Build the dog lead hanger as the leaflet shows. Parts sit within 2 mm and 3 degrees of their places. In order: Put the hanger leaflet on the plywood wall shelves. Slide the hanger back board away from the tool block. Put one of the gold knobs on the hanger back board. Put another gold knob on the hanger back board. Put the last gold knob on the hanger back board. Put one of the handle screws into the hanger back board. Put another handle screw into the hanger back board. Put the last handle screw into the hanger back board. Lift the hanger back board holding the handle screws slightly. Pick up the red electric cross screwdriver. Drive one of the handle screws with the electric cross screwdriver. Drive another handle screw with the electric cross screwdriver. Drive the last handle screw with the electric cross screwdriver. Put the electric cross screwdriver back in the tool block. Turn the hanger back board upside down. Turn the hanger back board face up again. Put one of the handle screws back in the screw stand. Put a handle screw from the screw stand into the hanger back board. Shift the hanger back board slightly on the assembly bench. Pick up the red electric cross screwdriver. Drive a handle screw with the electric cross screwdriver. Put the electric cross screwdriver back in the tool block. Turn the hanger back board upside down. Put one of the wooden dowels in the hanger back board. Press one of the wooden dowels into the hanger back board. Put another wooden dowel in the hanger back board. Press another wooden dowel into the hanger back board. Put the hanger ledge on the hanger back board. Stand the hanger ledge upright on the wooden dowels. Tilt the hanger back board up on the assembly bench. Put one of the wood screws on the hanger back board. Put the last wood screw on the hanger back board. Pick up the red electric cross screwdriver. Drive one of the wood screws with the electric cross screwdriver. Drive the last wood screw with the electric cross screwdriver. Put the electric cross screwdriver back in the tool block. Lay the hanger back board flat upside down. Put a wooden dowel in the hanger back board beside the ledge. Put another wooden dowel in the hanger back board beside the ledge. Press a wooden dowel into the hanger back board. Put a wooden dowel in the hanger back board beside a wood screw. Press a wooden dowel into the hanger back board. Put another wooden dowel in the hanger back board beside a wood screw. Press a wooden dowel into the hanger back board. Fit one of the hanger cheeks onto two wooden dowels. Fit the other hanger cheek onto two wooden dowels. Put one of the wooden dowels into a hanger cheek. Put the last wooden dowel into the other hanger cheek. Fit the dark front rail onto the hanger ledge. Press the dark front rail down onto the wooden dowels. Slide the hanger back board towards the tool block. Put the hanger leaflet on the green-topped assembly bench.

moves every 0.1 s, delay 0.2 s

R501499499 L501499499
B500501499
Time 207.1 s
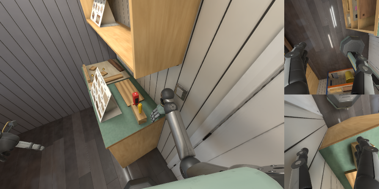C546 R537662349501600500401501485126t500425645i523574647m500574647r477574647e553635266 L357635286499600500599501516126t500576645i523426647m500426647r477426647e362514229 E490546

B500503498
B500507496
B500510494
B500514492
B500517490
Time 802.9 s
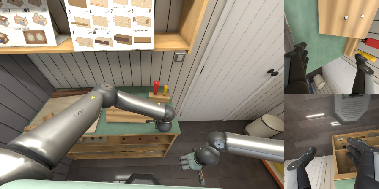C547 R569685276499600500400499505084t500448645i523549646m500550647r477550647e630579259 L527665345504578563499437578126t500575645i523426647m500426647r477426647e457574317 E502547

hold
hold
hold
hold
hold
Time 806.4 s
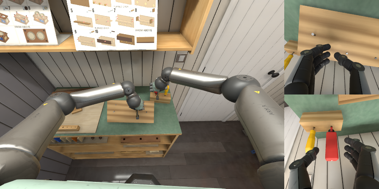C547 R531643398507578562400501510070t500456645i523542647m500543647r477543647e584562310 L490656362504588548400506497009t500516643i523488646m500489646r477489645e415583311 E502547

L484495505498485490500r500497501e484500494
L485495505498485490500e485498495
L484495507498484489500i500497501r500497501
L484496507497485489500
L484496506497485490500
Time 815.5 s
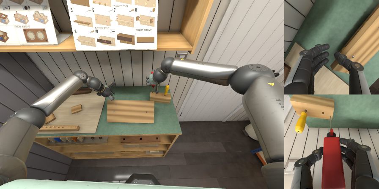C547 R522624398497574568401505491035t500473644i523529646m500526646r477524646e586551310 L437656388521591537553521418013t500516645i523485646m500485646r477485646e390588295 E502547

R467492468506484495500e496494500
R466498467506484495500e493499502
R466502466506484495500e492502502
R468505468507484496500e493503503
R468507468508484496500e491503503
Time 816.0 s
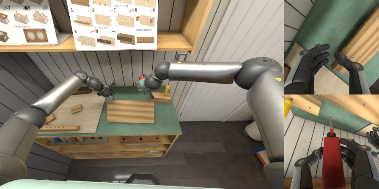C547 R503616381482568571409516462035t500473644i523529646m500526646r477524646e585546310 L437656389521591537553521418013t500516645i523485646m500485646r477485646e390588295 E502547

R467508468508485495500e485504504
R466508467508485495500e482503505
R466508467509485495500 L500499498
R467509468510485495500
R466510468510485495500
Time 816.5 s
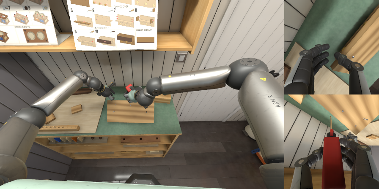C547 R481621363466559573428533439035t500473644i523529646m500527646r477524646e578547312 L437656389521591537553521418013t500516645i523485646m500485646r477485646e390588295 E502547

R466513468510486496500e469499504
R464517467510486496500e459496504
R464521468511487496500
R464524469511488496500
R469524473509490496500
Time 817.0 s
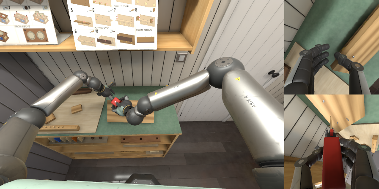C547 R464627349453551572447549431035t500473644i523529646m500527646r477524646e562548315 L437656388521591537553521418013t500516645i523485646m500485646r477485646e390588295 E502547

R473520477508491497500t500539480i500476493e462512495 Le503501502
R482516487505494498500e480517496
R491512495503496499500e493516498
R498506499
hold
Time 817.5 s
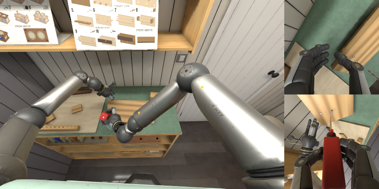C547 R445640335442542570466565432035t500474644i523529646m500527646r477524646e541553313 L438656389521591537553521418013t500516645i523485646m500485646r477485646e391588295 E502547

hold
hold
hold
hold
hold
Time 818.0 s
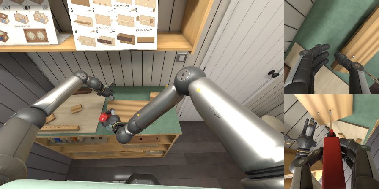C547 R444642335441542569467566432035t500473644i523529646m500527646r477524646e540555313 L438656389521591537553521418013t500516645i523485646m500485646r477485646e391588295 E502547

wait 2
L502499498501504502500
L502500498502507503500
L503500497502509504500
L503500497502509504500
L503500497502507503500
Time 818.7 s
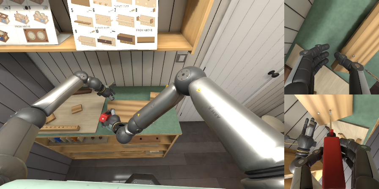C547 R444642335441542569467566432035t500473644i523529646m500527646r477524646e540555313 L438656388521591537549523416013t500516645i523485646m500485646r477485646e391588295 E502547

L502501496501504501500
L501501496
hold
hold
hold
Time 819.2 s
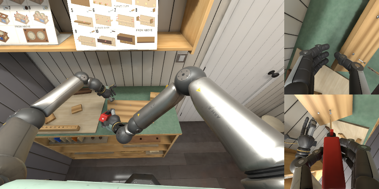C547 R444642335441542569467566432035t500473644i523529646m500527646r477524646e540555313 L439657388521591537538527412013t500516645i523485646m500485646r477485646e390588295 E502547

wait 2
Lt500501500
hold
Lt500502501
hold
R502499499
R503501500
R505503501e503505501 Lt500503501
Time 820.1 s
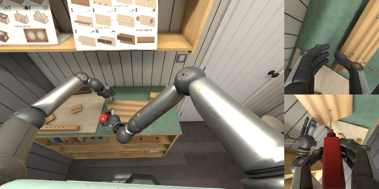C547 R444642335441542569467566432035t500473644i523529646m500527646r477524646e540555313 L438657387521591537538527412013t500516645i523485646m500485646r477485646e390588295 E502547

R504502500e506507501
Re503505501
hold
hold
Lt500503501
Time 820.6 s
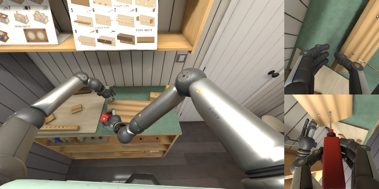C547 R445644335441542569467566432035t500473644i523529646m500527646r477524646e541556313 L438657387521591537538527412013t500516645i523485646m500485646r477485646e390588295 E502547

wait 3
R501500499e504507501 Lt500504501
Re507510501
R501500500
R501499501e507506500
R501501500e508508500
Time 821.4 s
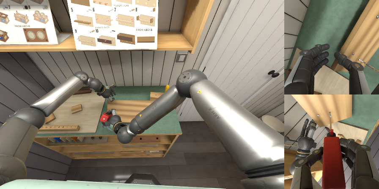C547 R445644336441542569467566432035t500473644i523529646m500527646r477524646e542558313 L438657387521591537538527412014t500517645i523485646m500485646r477485646e390588295 E502547

R502501500500500501500e508508500
R502501501e507509500
R501501501e505510500
R501501501e504510500 L501500497
R501501502e505510500
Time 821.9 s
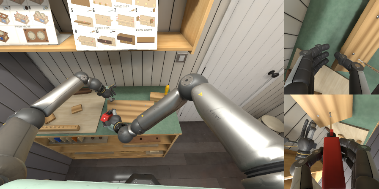C547 R445645337441542569467566432035t500473644i523529646m500527646r477524646e545562313 L438657388521591537538527412014t500516645i523485646m500485646r477485646e390588295 E502547

R501502503t500538481i500476492m500475492r500476491e507509499 L501501497
R501503504e505507499 L501501497
Re500503500 L501502497
L500502497t500506502
Lt500508502
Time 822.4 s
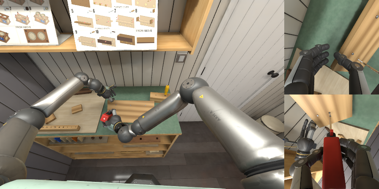C547 R445646337441541569467566432035t500473644i523528646m500526646r477524646e547566314 L438658388521590537538527412012t500515644i523485646m500485646r477485646e390588295 E502547

L500501498
Lt500509503
Lt500510503
R501503504
Lt500510503
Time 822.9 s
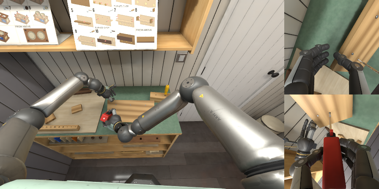C547 R445645338441541569467566432035t500473644i523528646m500526646r477524646e547565314 L438657388521590537538527412011t500514644i523485646m500485646r477485646e390588295 E502547

R502504505 Lt500511503
hold
Lt500511503
Lt500512503
hold
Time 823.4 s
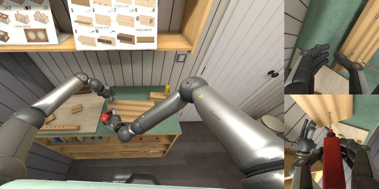C547 R444646338441541569467566432035t500473644i523528646m500526646r477525646e546565314 L438657388521590537538527412012t500515644i523485646m500485646r477485646e390588296 E502547

Lt500513503
hold
R502503505
Lt500513504
hold
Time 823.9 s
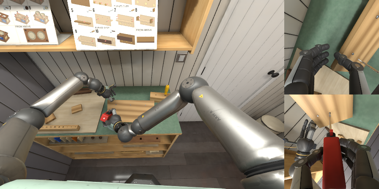C547 R445646338441541569467566432035t500473644i523528646m500526646r477525646e547565314 L438657388521590537539527412013t500515644i523485646m500485646r477485646e390588295 E502547

Lt500513504
R502503504 L501502496499501501500
Lt500513503
Lt500513503
hold
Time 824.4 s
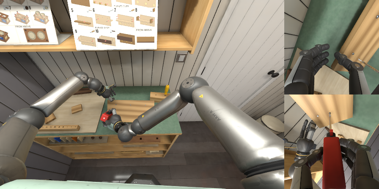C547 R445646338441541569467566432035t500473644i523528646m500526646r477525646e547565314 L438657388521590537538527412013t500516645i523485646m500485646r477485646e390588296 E502547

hold
R502504504
R502504505
R502504505
hold
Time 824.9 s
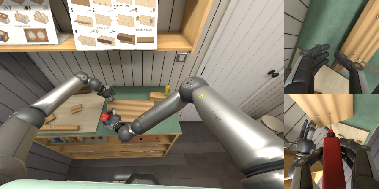C547 R445646338441541569467566432035t500473644i523528646m500526646r477525646e547565314 L438656388521590537538528412013t500516645i523485646m500485646r477485646e390588296 E502547

R502504505
Lt500512502
R502504505
Re506510499
R502504505
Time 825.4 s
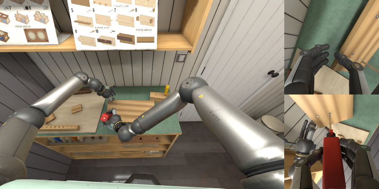C547 R445646339441541569467566432035t500473644i523528646m500526646r477525646e546566314 L438656388521590537538528412013t500516645i523485646m500485646r477485646e390588296 E502547

Re506511499
hold
R502504505
hold
hold
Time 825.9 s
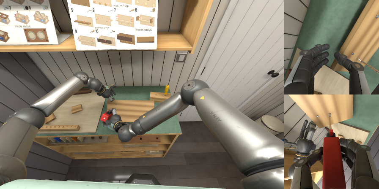C547 R445646339441541569467566432035t500473644i523528646m500526646r477525646e549568314 L438657388521590537538527412013t500516644i523485646m500485646r477485646e390588296 E502547

hold
hold
R502504505
hold
hold
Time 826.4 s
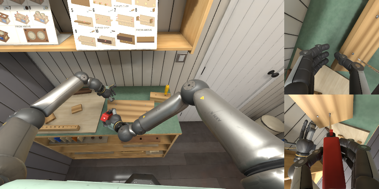C547 R445647339441541569467566432035t500473644i523528646m500526646r477525646e549568314 L438656388521590537538527412013t500516644i523485646m500485646r477485646e390588296 E502547

hold
hold
R502504505
hold
Lt500512503
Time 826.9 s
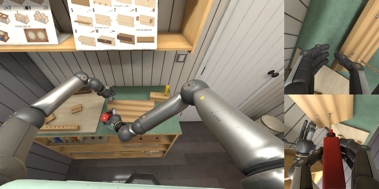C547 R445647339441541569467566432035t500473644i523528646m500526646r477525646e549569314 L438656388521590537538527412013t500516644i523485646m500485646r477485646e390588296 E502547

hold
R502504505 Lt500512504
hold
hold
hold
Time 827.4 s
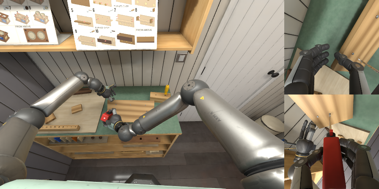C547 R445647339441541569468566432035t500473644i523528646m500526646r477525646e549569314 L438656388521590537538527412013t500516644i523485646m500485646r477485646e390588296 E502547

R502504505
Rm500475491r500475490
hold
Lt500511503
R502504505
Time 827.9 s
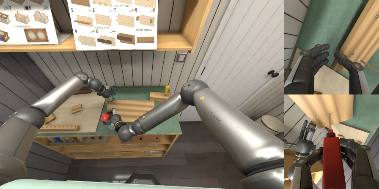C547 R445647339441541569468566432035t500473644i523528646m500526646r477525646e549569314 L438656388521590537538527412013t500516645i523485646m500485646r477485646e390588296 E502547

hold
hold
R502504505
hold
Lt500511502
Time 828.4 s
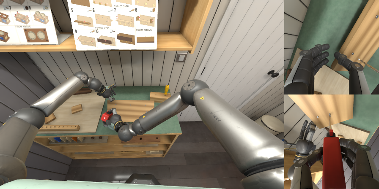C547 R445647339441541569468566432035t500473644i523528646m500526646r477525646e548569314 L438656388521590537538527412013t500516645i523485646m500485646r477485646e390588296 E502547

R502504505
hold
hold
R502504505 Lt500512503
hold
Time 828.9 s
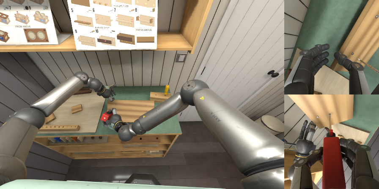C547 R445647339441541569468566432035t500473644i523528646m500526646r477525646e548569314 L438656388521590537538527412013t500516644i523485646m500485646r477485646e390588296 E502547

R502504505
hold
hold
R502505506
hold
